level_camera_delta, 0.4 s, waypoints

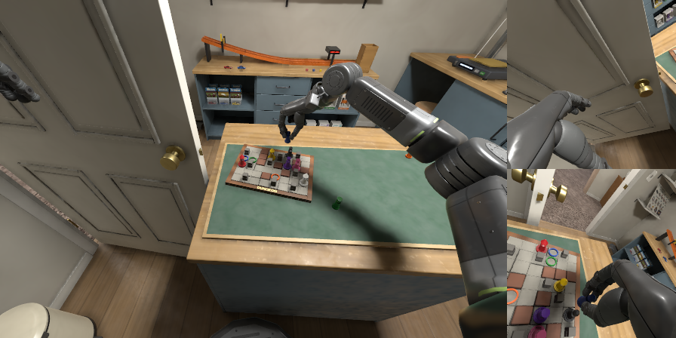R 122 354 522, 0 100 0, -77 0 64, 6, tips 16 36 124, 24 57 125, 6 56 125, -11 42 56, -22 41 51. L -372 139 257, 0 100 0, 14 0 -99, 96, tips 15 12 123, 21 -106 124, 4 -106 125, -13 -107 122, -28 -104 102. Base. Camera 1330, 1 70 71, 100 -1 0

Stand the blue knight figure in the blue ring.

R382516484500470501494t501509497i499496499m500494497r500500500l501499501 L499500500 B500500500
